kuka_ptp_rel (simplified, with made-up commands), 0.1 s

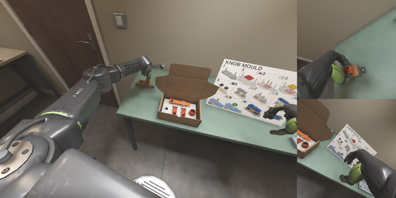R joints 59 79 -52 127 59 -62 43, 465 -298 1058, 18 3 -98, 97 14 18, 44, tips 15 17 125, 24 76 126, 7 76 126, -10 41 66, -21 39 59. L joints 77 27 -88 45 57 -52 51, 709 304 895, 0 0 -100, -93 -36 0, 23, tips 15 -26 124, 24 -62 126, 6 -66 125, -10 -40 58, -21 -40 53. Torso joints 455. Base. Head 24 48. Camera 96 31 1422, 61 27 -75, 41 -91 0

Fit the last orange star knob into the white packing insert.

L: PTP_REL {A1 0.98, A2 0.75, A3 0.39, A4 1.63, A5 0.01, A6 -1.54, A7 0.11}
L: GRIP(7.3)
